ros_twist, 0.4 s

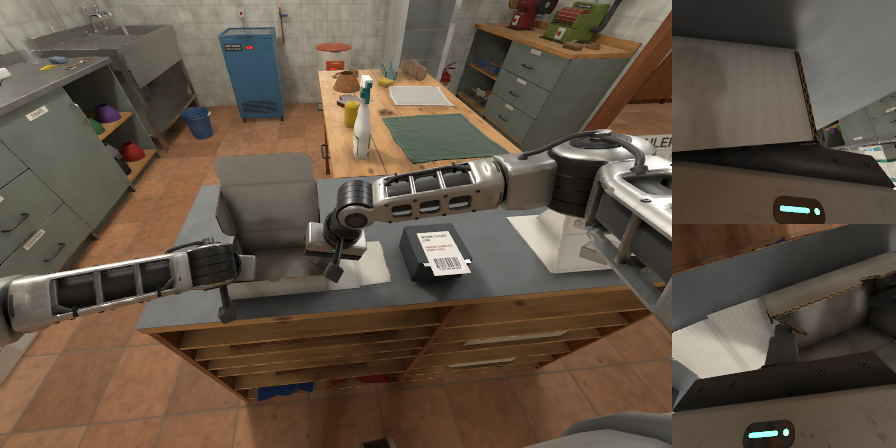R 435 -38 49, 17 28 -94, 6 95 30, 0. L 481 165 22, 57 16 -81, 6 97 23, 27. Base. Head -10 46. Camera 117 -15 504, 69 -12 -72, -17 -98 0

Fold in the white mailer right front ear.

right_twist: {linear: {x: -0.028, y: 0.045, z: -0.002}, angular: {x: 0.00, y: 0.00, z: 0.00}}
right_gripper: {position: 0.000}
left_twist: {linear: {x: 0.000, y: 0.000, z: 0.000}, angular: {x: 0.00, y: 0.00, z: 0.00}}
left_gripper: {position: 0.027}
cmd_vel: {linear: {x: 0.000, y: 0.000}, angular: {z: 0.000}}
head: {pan: 0.00, tilt: 0.00}
